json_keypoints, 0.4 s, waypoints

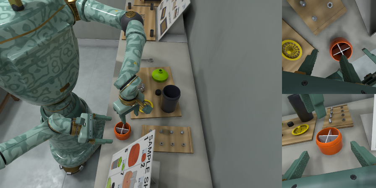R 481 -61 41, 70 61 -38, 65 -76 -1, 96. L 541 10 103, 1 0 -100, -33 -95 0, 52. Base. Camera 791 -320 781, -32 53 -79, 84 55 2
{"right": {"points": [397.1, -133.5, 86.7, 442.9, -16.8, 41.4, 518.7, -104.7, 40.2]}, "left": {"points": [539.2, 9.9, 223.1, 528.9, -24.2, 103.0, 552.3, 43.7, 103.2]}, "base": [0.0, 0.0, 0.000]}

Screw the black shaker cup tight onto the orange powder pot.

{"right": {"points": [397.1, -133.3, 86.8, 442.9, -16.7, 41.3, 518.6, -104.6, 40.2]}, "left": {"points": [578.0, 93.4, 263.1, 568.6, 46.4, 142.8, 589.2, 141.5, 143.4]}}
